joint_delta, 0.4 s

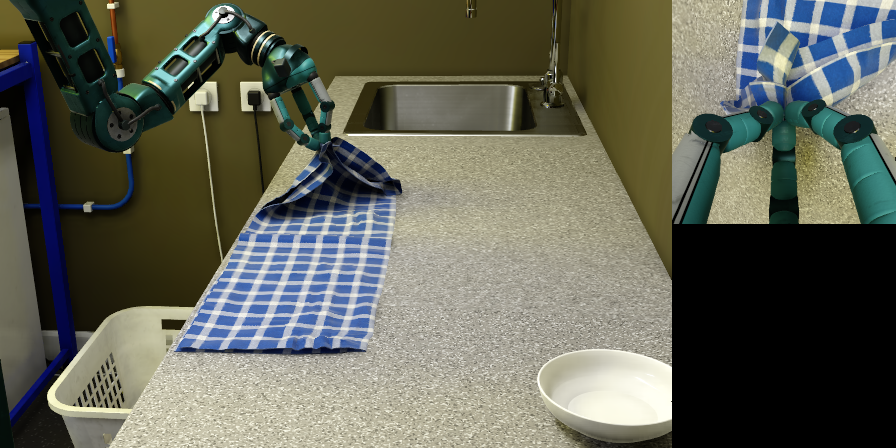R joints -5 12 110 -62 -88 -128, 488 -128 1024, 16 -44 -88, -37 80 -47, 2, tips 0 -9 154, 8 5 154, -7 4 154. Torso joints 775. Camera -425 -1362 1432, 57 75 -34, 79 -62 -3

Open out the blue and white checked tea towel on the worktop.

R418470417369522623501t500515492i484491490m519489488
